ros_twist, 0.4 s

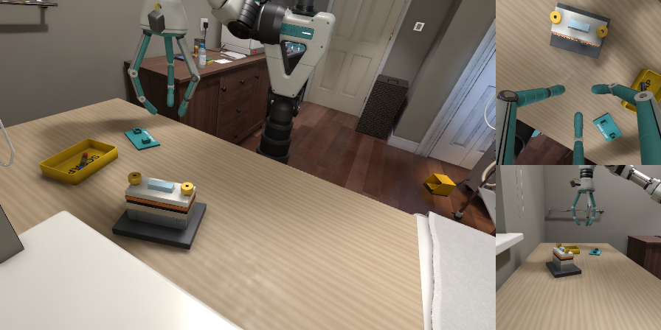R 604 -147 992, 0 1 -100, -3 -100 -1, 50, tips 0 -32 200, 27 16 200, -27 16 200. Base. Camera 1042 172 1214, -80 -22 -55, -35 93 14

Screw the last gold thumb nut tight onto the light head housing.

finished: true
